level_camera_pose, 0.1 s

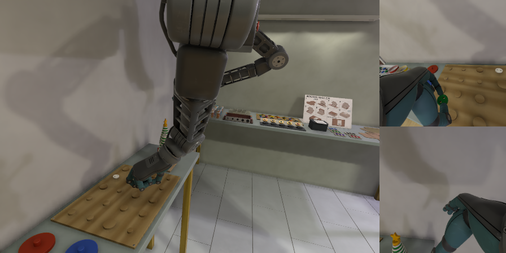R -29 214 1154, -44 79 -42, -86 -24 45, 96, tips 15 -12 123, 21 106 124, 4 106 125, -13 107 122. L -113 372 533, -9 96 26, 93 -1 38, 10, tips 18 -29 106, 19 -64 108, 6 -45 63, -10 -42 56. Base. Camera 479, 2 30 95, 100 -7 0
R493553539456579458414476545096t500500500i500500500m500500500r500500500 L472593383491596526593499538010t500500500i500500500m500500500r500500500 B500500500

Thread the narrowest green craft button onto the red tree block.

L471587396497596527598498518000t501490495i501510496
